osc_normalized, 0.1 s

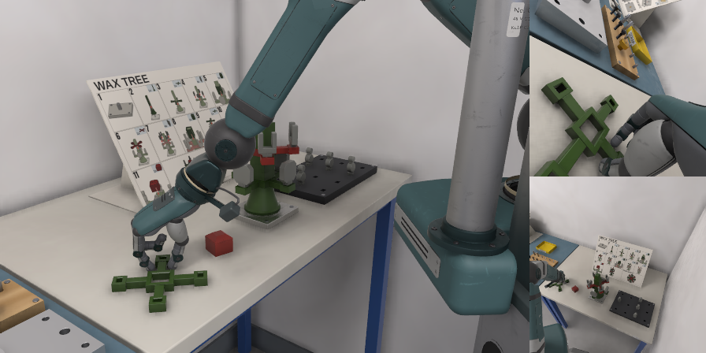R 142 572 816, 20 3 -98, -12 99 0, 9, tips 15 29 124, 15 64 125, 7 43 74. Base. Camera -572 439 1220, 94 -5 -34, -5 -100 1

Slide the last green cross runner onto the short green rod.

[0.002, -0.001, 0.003, -0.006, 0.021, -0.028, 0.93, 0.000, 0.011, 0.000, 0.000, -0.014, 0.000, 0.000, 0.000, 0.000, 0.000, 0.000, 0.000]
